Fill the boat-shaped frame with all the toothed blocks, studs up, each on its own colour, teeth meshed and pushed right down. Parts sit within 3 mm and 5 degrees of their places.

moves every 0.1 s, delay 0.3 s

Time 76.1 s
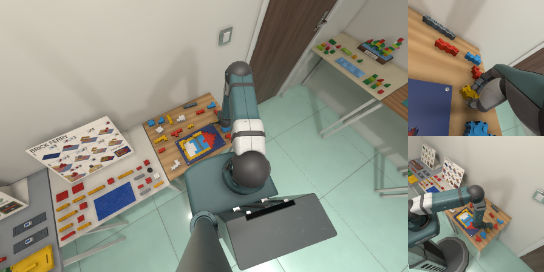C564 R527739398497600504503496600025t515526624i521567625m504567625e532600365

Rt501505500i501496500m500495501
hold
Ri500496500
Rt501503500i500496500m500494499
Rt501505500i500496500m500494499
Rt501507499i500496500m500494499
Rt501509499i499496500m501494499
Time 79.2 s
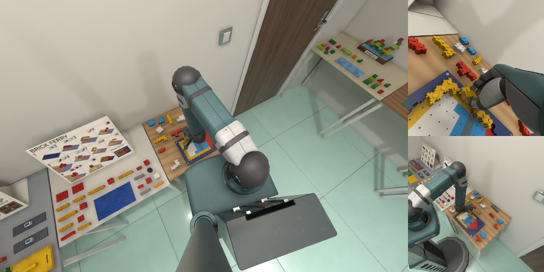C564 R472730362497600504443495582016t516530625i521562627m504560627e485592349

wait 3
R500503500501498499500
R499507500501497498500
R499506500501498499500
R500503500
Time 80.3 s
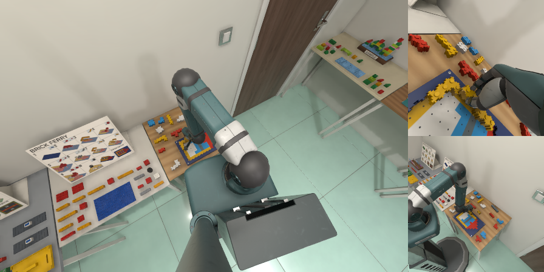C564 R471733362498600505441495581016t516530625i521562627m504560627e485594349

R500501499
R500502499
R501502499
R501502500t499503499m500498498
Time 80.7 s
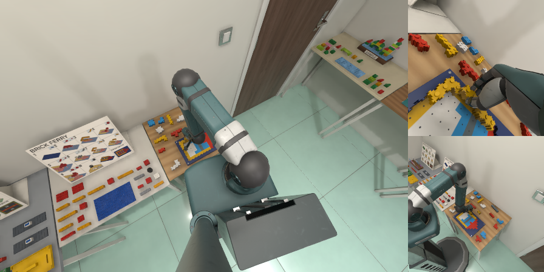C564 R471733362498600505441495581016t516530625i521562627m504560627e484595349

R501503500t498504499m500497498
R500505500t498506498m499496498
R500505500t498509497m499494497
R500504500t499511496m500492496
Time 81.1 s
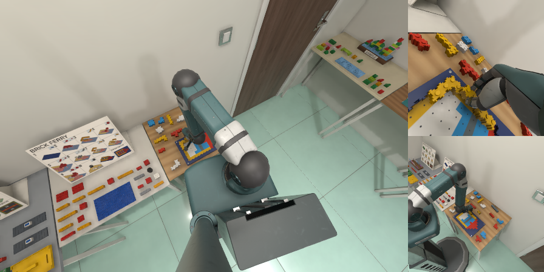C564 R471734362498600505441495581017t516529625i521562626m504560626e484595349

Rt499513496m501491496
hold
hold
Rt499501500i500498499m500499500
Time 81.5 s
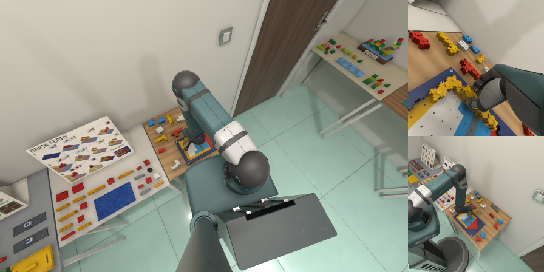C564 R471735362498600505441495581016t515529624i521562626m503560625e484597350

Rt500499500i500499500m499500500
Rt500498500i500502500m500502500
Rt500497500i500505500m500504500
Rt500493499i500511499m500510499
Rt500494500i500508499m501509500
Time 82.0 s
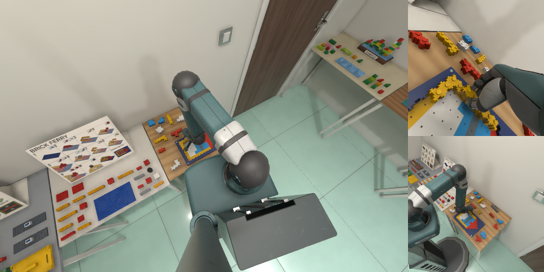C564 R471735362498600505441495581019t515527624i521563627m503561626e484597349

Rt500499500i500504499m501506500
Ri500499500m501501500
R500494500
R500484500
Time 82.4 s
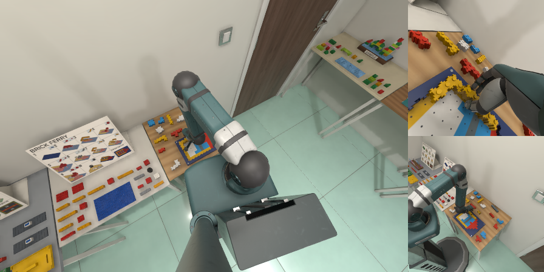C564 R471735362498600505441495581034t515522624i521571625m504570625e484597350

R504481497493501496500
R511487492481503489500
R512494490479503487500
R507500495488502493500
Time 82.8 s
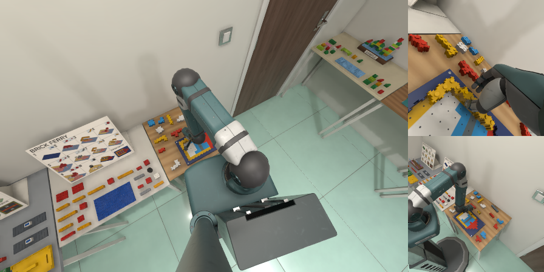C564 R472731361500600501441499581030t515524624i521570626m504570625e485591349

R502505499
R501509500
R500510500
R500511500
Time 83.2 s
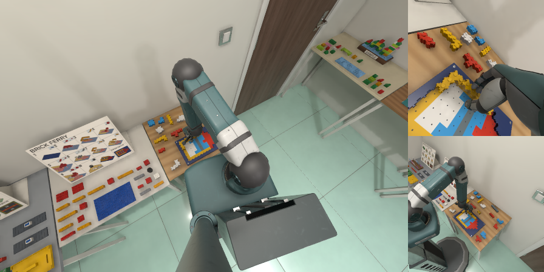C564 R475730358511598483445521581030t515524624i521570626m504570625e487584348

R501511499
R501511500i501501500
R501510499
Ri501504501
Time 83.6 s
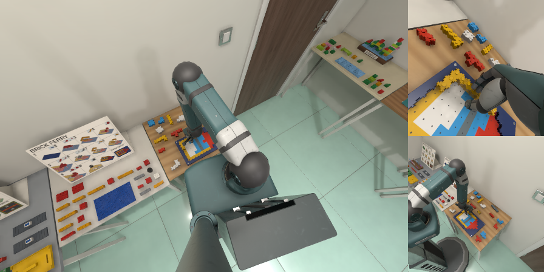C564 R475734358511598483445520581029t515524624i521568625m504570625e486588349

Ri501506502
Ri501508502
Ri501509503
R503503497t500488500i501523502m500512500
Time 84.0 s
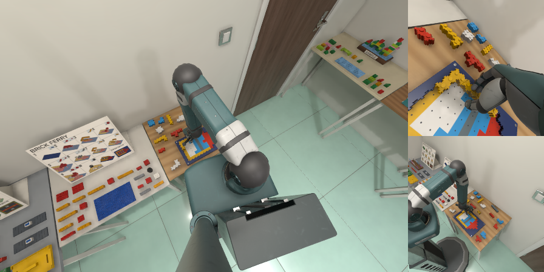C564 R475734359510598484445519581028t515524624i521564623m504570625e486589349

R502493497i501526502
R496490501499499499500i501527501
R487493506501497500500i500513500
R473498511503494501500i499496500
R456500517504492502500i499490500
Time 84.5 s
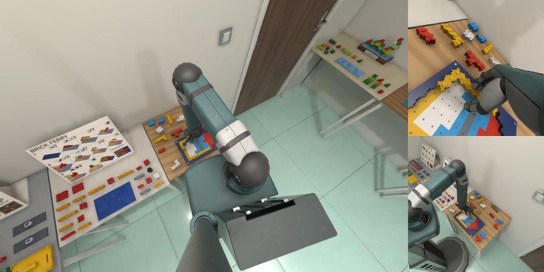C564 R475732358511598483445520581052t515515624i522585626m504580625e486586348

R446500522505491503500
R445500522506491504500
R447500521506492504500i500498500
R447500521506493505500
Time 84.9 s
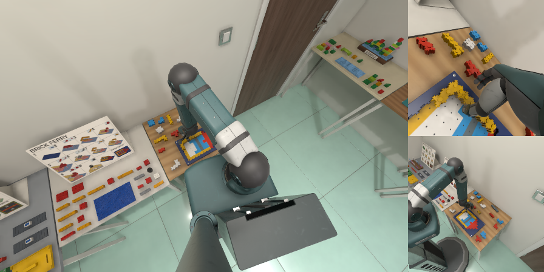C564 R461731364511599488437516576056t515512624i521584626m504582625e480588344

R446501521506493505500
R444501522507493505500
R451500519506494504500
R464500514504496503500
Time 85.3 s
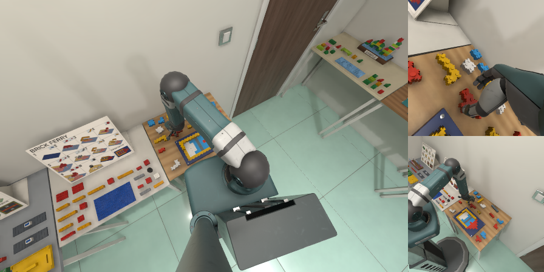C564 R439732374506600498428506570054t515512624i521581626m504582625e474593341

R479500507502498502500
R492500503
R499500500501500501500
hold
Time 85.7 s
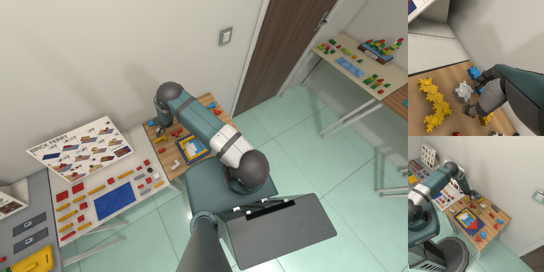C564 R421732381501600505423498564054t515512624i521581626m504582625e471600338

hold
R500500500
hold
hold
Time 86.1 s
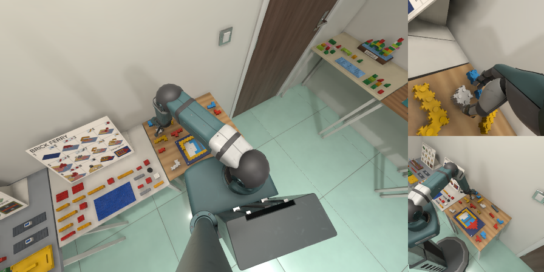C564 R420732382500600506423496564054t515512624i521581626m504582625e471600338

R500508500
R499515500
R499518500
R499516500
R500509500
hold
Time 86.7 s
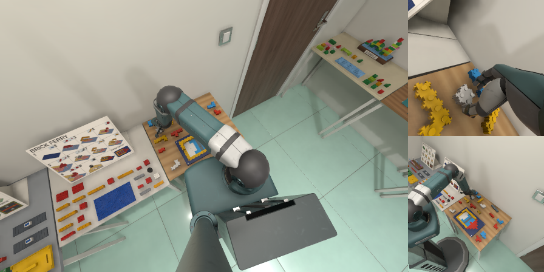C564 R419736382500600506423497564054t515512624i521581626m504582625e470605338

hold
R500500500
Rt500505500i500495500m500495500
hold
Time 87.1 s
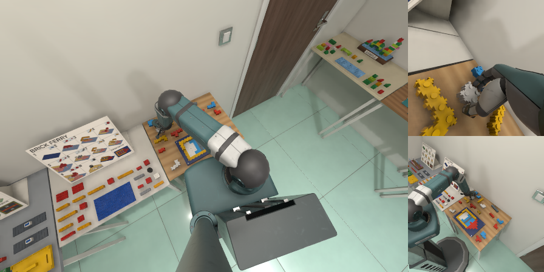C564 R419739382500600506423496564054t515512624i521581626m504582625e470607338

Rm500495500
Rm500499500
Rt500504500i500497500m500499500
Rt500501500i500498500
R500500500499502501500t500503500i500497500m500498500
R501500501494510505500t499500500i500501500m500499500
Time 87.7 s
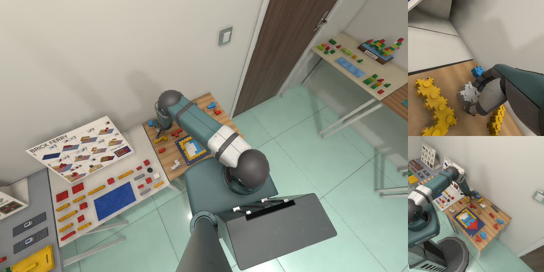C564 R419739382500600506423496564045t515517624i521576626m504577625e470608338

R502500502490517508500t499500500
R502500502492514506500t500499500m500501500
Rt501500500
hold
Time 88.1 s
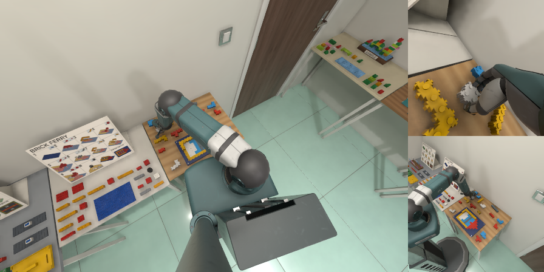C564 R419739382496600500430497571042t515518624i521576626m504575625e471608339

hold
Rt500498500i500502500m500502500
R500500500
hold
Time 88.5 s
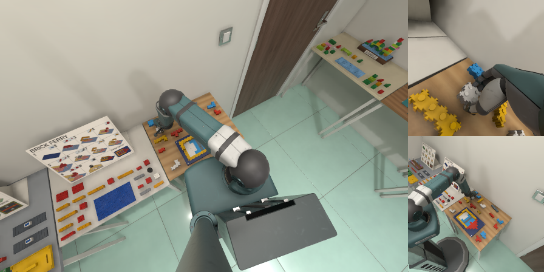C564 R419740382492600496436498577046t515516624i521578626m504578625e471608339

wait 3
Rt501504500i500493500m500494500
hold
Ri500493500m500494500
Rt500504500i500493500m500494500
Rt500506500i500492499m500494500
Rt501509499m501494500
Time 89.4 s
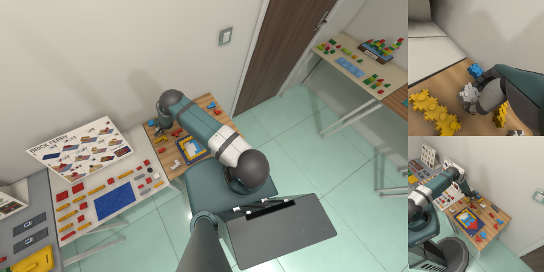C564 R419740382492600496436498577041t516517625i521573626m504573625e471608339

Rt501512498m501493499
Rt501514498m501492498
Rt501516497m500492497
hold
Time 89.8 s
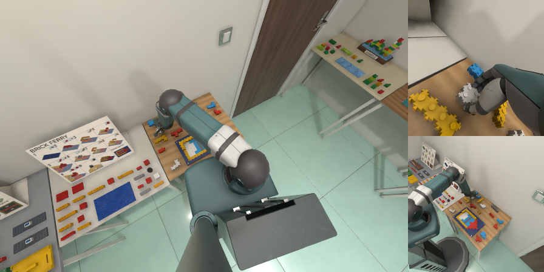C564 R419739382492600496436498577039t516516625i521571626m504570626e471608339

hold
R500493500
R503486498
R513479492
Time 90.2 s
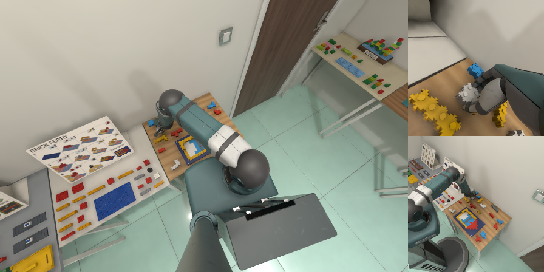C564 R419740382492600496436498577038t517517625i521571626m504570626e471608339

R526477486500501500500
R536480480500502500500
R542486476500502499500
R546492473500502499500
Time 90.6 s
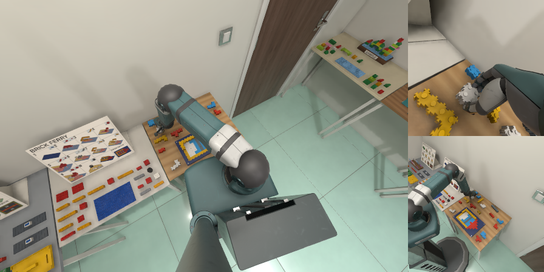C564 R425732379492600496436498577038t517517625i521571626m504570626e472598339

R549496472500503499500
R549500473500503499500
R548502474500503499500
R549505473500504499500
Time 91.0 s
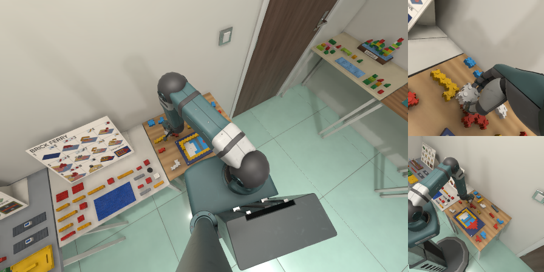C564 R444728368492600497439497579038t517517625i521571626m504570626e476589341

R548507473499505499500
R538507479499504499500
R525505486500503499500
R512503493
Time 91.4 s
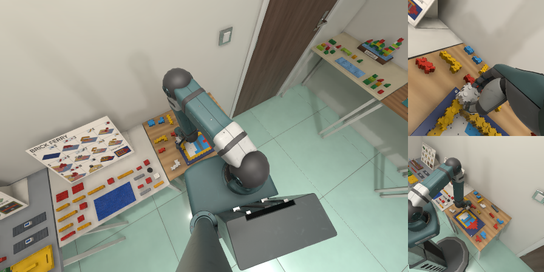C564 R464729356493600498444498583038t517517625i521571626m504570626e480590345

hold
R501500500
hold
hold
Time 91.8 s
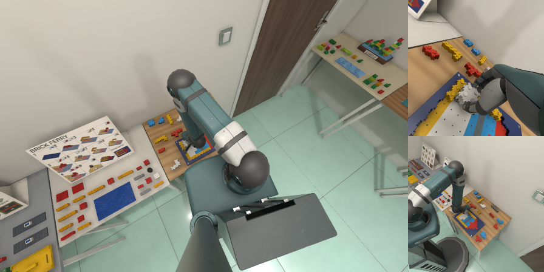C564 R471731352493600498446498584038t517517625i521571626m504570626e481593346

hold
R500500500500500500500
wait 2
R500505500
R500508500501499500500
R500507500
R500504501
hold
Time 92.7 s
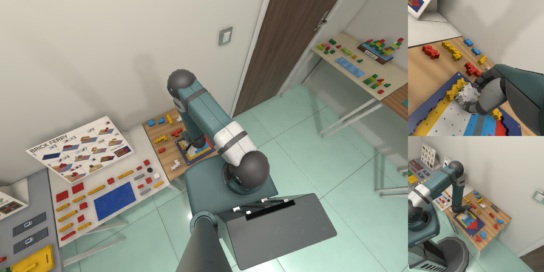C564 R471732352493600498446498584038t517517625i521571626m504570626e481594347

R500501501
hold
R499501500
R500501500
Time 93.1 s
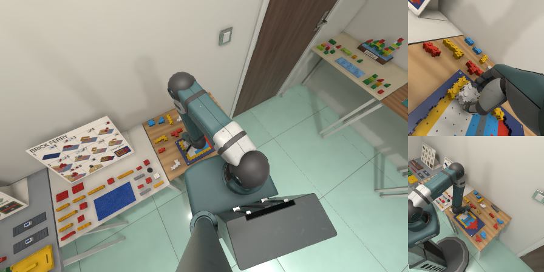C564 R471733353494600498445498584038t517517625i521571626m504570626e481596347

hold
R501501500
R501502500
R501503501
R500504501
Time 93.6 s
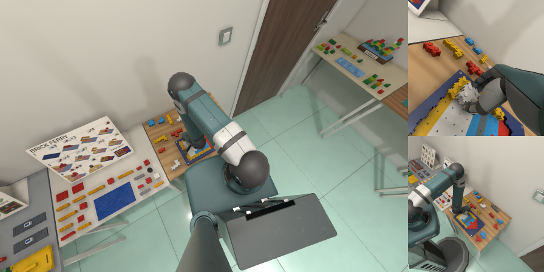C564 R471734352493600499445498584038t516517625i521571626m504570626e481596347

R500504500
hold
hold
Rt499502500i500496499m500499500
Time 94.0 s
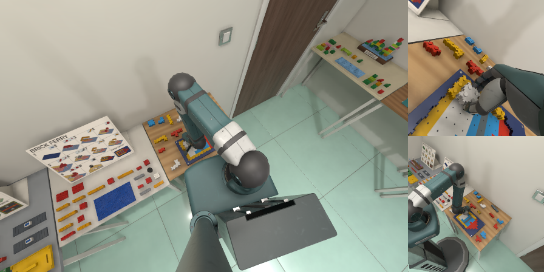C564 R471735353493600499445498584038t517517625i521571626m504569626e481597347

Rt500501500i500499500
Rt500499500i500501500m500501500
Rt500498500i500504500m500503500
Rt500496500i500506500m500506500
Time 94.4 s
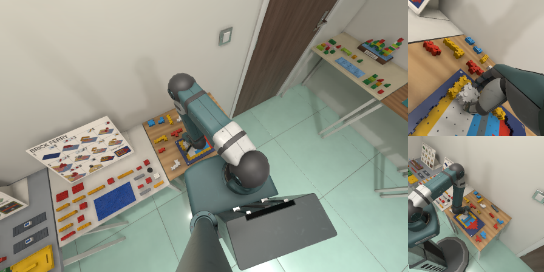C564 R471735353493600499445498584040t516515625i521571626m504570626e481597347

Rt499492500i500513500m500514500
Rt499495499i500513499m500516499
R499501501t499500500i500512499m500515500
Ri500502500m500511500
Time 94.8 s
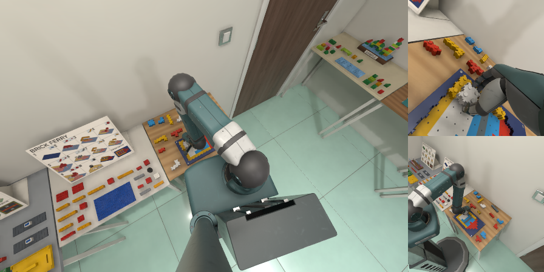C564 R471735352493600499445498584048t516511625i521575626m504573625e481597347

Ri500497500m500501500
R500498500m500495500
R500488500
R500480497499498498500m500496500
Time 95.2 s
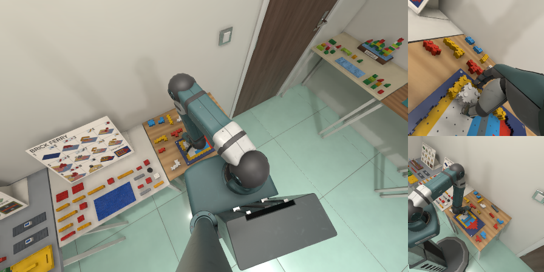C564 R471735353493600499445498584060t515511625i521585625m504589625e481597347

R500482487495492492500
R500490477491487486500m500499500
R500498482493490489500
R500503492
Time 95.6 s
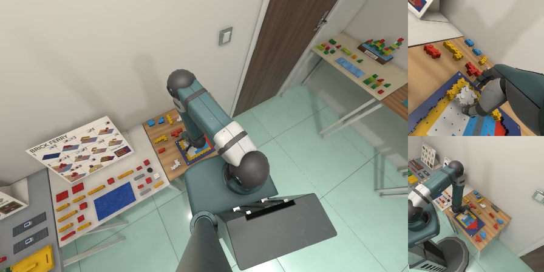C564 R471729350499600496441503581056t515511625i521582625m504583625e481589345

R500507499
R499508500
R499508500
R500509499
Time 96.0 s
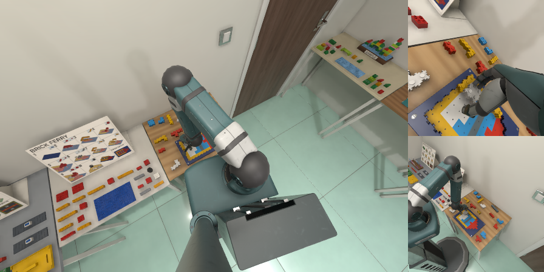C564 R471730345509599490435513575056t515511625i521582625m504582625e479587343

R501511500499500499500
R500511500i500501501
R500510499
R501510499
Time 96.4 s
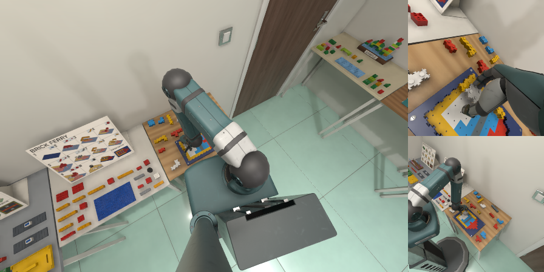C564 R471733346509599490435513575055t515511625i521581625m504582625e478590343

hold
Ri501504501
hold
Ri501505501
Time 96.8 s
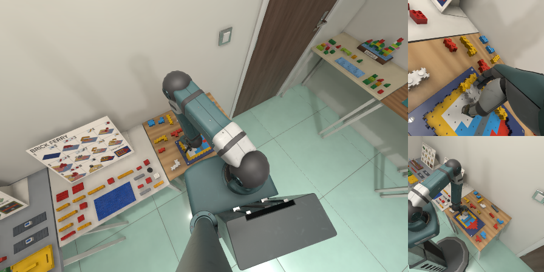C564 R470734346507599491435511575054t515511625i520579625m504582625e478592344

R502508498t500505500i501497501m500494500
R502499498t500511500i501496501m500488501
R503490500t500511499m500489500
R505490511499502498500t500504500i500494500m500495500
R510494523501504499500i500497500
